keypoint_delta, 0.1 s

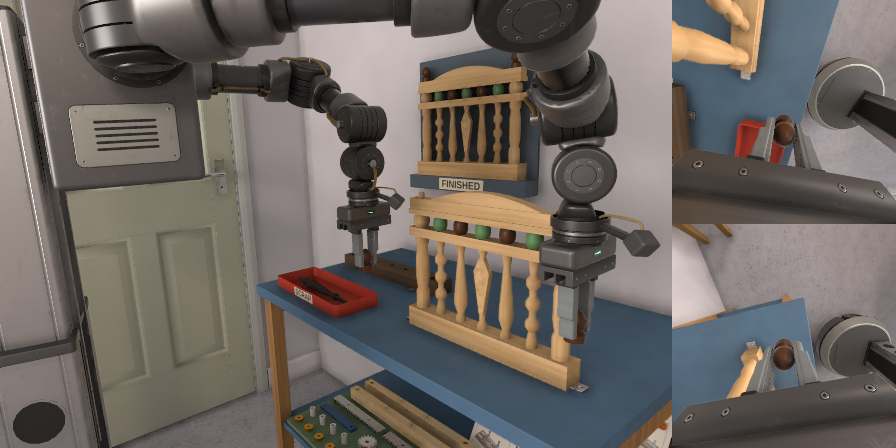R 312 279 589, 0 100 -1, -82 0 -58, 26. L 50 278 960, 0 100 0, -82 0 -57, 26. Base. Camera 433, -1 20 98, 100 5 0

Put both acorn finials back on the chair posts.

R501440502478500485520500515 L502440501520499514478499485 B500500500
